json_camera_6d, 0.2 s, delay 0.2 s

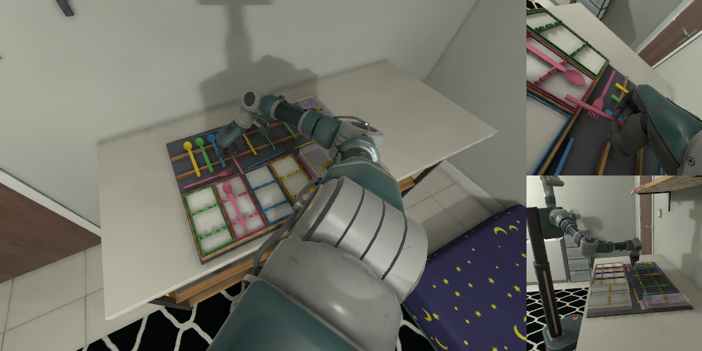R -116 -69 775, -3 58 81, -91 32 -27, 0, tips 17 37 106, 19 54 108, 7 44 65, -10 42 58, -21 41 52. Base. Head -56 55. Camera 656, 0 -57 -82
{"arm": {"position": [-0.116, -0.069, 0.775], "rotation": [0.414, 0.748, -0.520, -0.910, 0.318, -0.267], "gripper": 0.000, "thumb": [0.017, 0.037, 0.106], "index": [0.019, 0.054, 0.108], "middle": [0.007, 0.044, 0.065], "ring": [-0.010, 0.042, 0.058], "little": [-0.021, 0.041, 0.052]}, "base": [0.000, 0.000, 0.000], "head": [-0.972, 0.960]}

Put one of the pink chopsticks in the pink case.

{"arm": {"position": [-0.115, 0.018, 0.714], "rotation": [0.367, 0.766, -0.529, -0.930, 0.302, -0.207], "gripper": 0.000, "thumb": [0.018, 0.041, 0.104], "index": [0.019, 0.050, 0.106], "middle": [0.007, 0.044, 0.065], "ring": [-0.011, 0.042, 0.058], "little": [-0.021, 0.041, 0.053]}, "base": [0.000, 0.000, 0.000], "head": [-0.970, 0.960]}
